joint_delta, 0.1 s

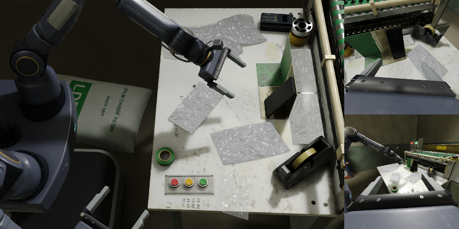R joints 33 16 -13 108 69 90 40, 429 -287 275, 50 86 -7, 87 -50 5, 110. L joints 11 45 18 82 102 -10 37, 721 173 158, 78 -21 -59, -33 -94 -11, 110. Torso joints 441. Camera 615 -605 1232, -7 51 -86, 100 5 -5

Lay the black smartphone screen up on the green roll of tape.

R500500500500500501500500 L458586509366551383514500
